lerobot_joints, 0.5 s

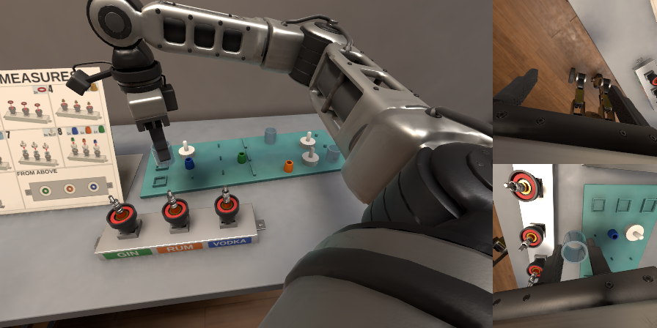R joints 98 46 -83 101 98 -101 -11, 445 -199 1037, 0 0 -100, 92 -38 0, 36. L joints 141 40 -123 83 -54 98 -145, 452 251 1178, 0 0 -100, 0 -100 0, 110. Torso joints 402. Base. Head -47 41. Camera 97 -62 1284, 51 -56 -65, -74 -68 0
{"right_j1.pos": 97.9, "right_j2.pos": 45.6, "right_j3.pos": -83.5, "right_j4.pos": 100.5, "right_j5.pos": 97.6, "right_j6.pos": -101.0, "right_j7.pos": -11.5, "right_grip.pos": 33, "left_j1.pos": 140.5, "left_j2.pos": 39.8, "left_j3.pos": -122.6, "left_j4.pos": 83.2, "left_j5.pos": -54.1, "left_j6.pos": 98.3, "left_j7.pos": -144.9, "left_grip.pos": 100, "t1.pos": 402.3, "forward.pos": 0.0, "left.pos": 0.0, "turn_left.pos": 0.0, "pan.pos": -47.3, "tilt.pos": 40.6}

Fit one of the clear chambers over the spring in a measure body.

{"right_j1.pos": 100.1, "right_j2.pos": 28.9, "right_j3.pos": -81.5, "right_j4.pos": 98.4, "right_j5.pos": 101.0, "right_j6.pos": -101.7, "right_j7.pos": 3.9, "right_grip.pos": 30, "left_j1.pos": 140.6, "left_j2.pos": 39.6, "left_j3.pos": -122.5, "left_j4.pos": 82.9, "left_j5.pos": -54.0, "left_j6.pos": 98.5, "left_j7.pos": -145.0, "left_grip.pos": 100, "t1.pos": 400.8, "forward.pos": -0.3, "left.pos": 0.0, "turn_left.pos": 0.0, "pan.pos": -47.3, "tilt.pos": 40.6}
